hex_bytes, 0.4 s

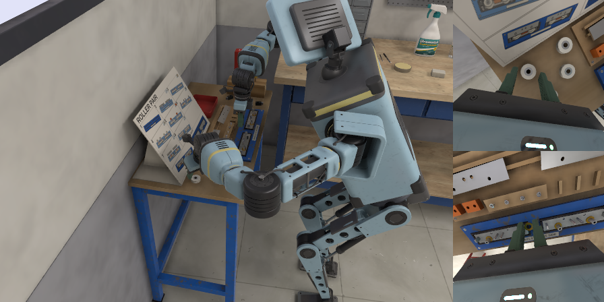R 69 892 1359, 0 100 0, 21 0 98, 17. L -102 909 1049, -23 90 36, 84 -1 54, 44. Base. Camera 951, 1 61 79, 100 -1 0

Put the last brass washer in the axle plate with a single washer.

691622837800800800E178008008008008008009AC800800800
